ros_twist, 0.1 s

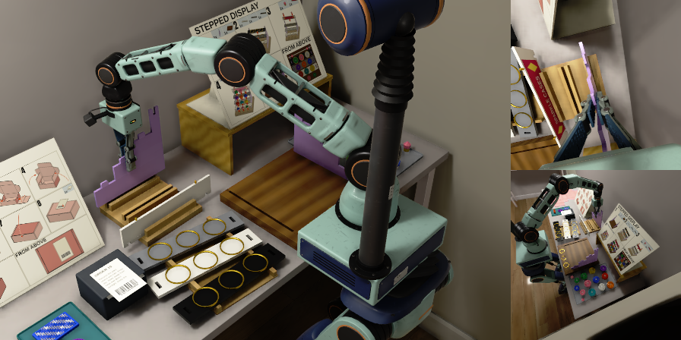R 631 241 129, 0 0 -100, 100 4 0, 5. Base. Camera -635 1023 1206, 56 -56 -61, -71 -70 -1

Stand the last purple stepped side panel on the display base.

twist: {linear: {x: -0.055, y: -0.029, z: 0.084}, angular: {x: -0.05, y: 0.00, z: 0.42}}
gripper: {position: 0.000}
cmd_vel: {linear: {x: 0.000, y: 0.000}, angular: {z: 0.00}}
